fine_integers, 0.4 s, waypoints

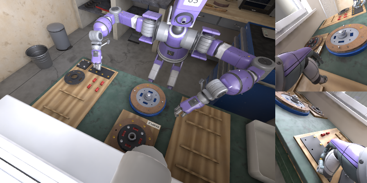R 378 -435 13, 0 0 -100, 92 40 0, 0, tips 18 34 106, 19 56 107, 6 44 70, -10 40 62. L 522 188 72, 0 0 -100, -69 72 0, 43, tips 14 -18 124, 23 -75 126, 6 -76 126, -10 -40 66. Base. Camera 960 51 730, -57 -17 -80, -39 92 7
37831,-43509,1318,-17275,-26232,47,42,1808,3437,10586,1867,5583,10727,648,4376,6974,-1007,4027,6182,52160,18802,7249,-11730,29124,46,4263,1442,-1800,12427,2333,-7543,12561,632,-7584,12568,-1008,-4030,6601,0,0,0

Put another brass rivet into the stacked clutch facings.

37882,-42659,4950,-17267,-26234,46,0,1781,3623,10492,1878,5326,10641,648,4376,6674,-1007,4127,5982,52172,18797,7244,-11731,29125,49,4316,1450,-1831,12434,2330,-7599,12560,630,-7590,12564,-1007,-4030,6611,-7,3,0
